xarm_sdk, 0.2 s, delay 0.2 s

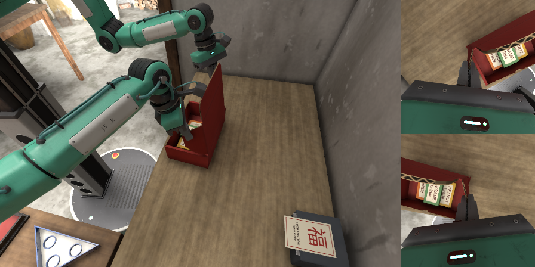R 521 -146 184, 32 0 -95, 19 -98 6, 2. L 594 107 185, 26 -18 -95, -78 -62 -9, 2. Base. Camera 596 -500 633, -7 62 -78, 100 7 -3
right.set_servo_cartesian([521.4, -145.7, 184.0, 176.4, -18.2, 12.3])
right.set_gripper_position(15)
left.set_servo_cartesian([593.6, 106.9, 184.8, -174.4, -17.9, -53.0])
left.set_gripper_position(17)
base.move(0.0, 0.0, 0.0)

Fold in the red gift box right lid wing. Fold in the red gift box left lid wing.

right.set_servo_cartesian([513.7, -127.7, 178.8, 179.0, -20.0, -8.6])
right.set_gripper_position(2)
left.set_servo_cartesian([573.4, 91.1, 177.4, -178.1, -20.4, -24.5])
left.set_gripper_position(0)
base.move(-0.2, 0.0, 0.0)
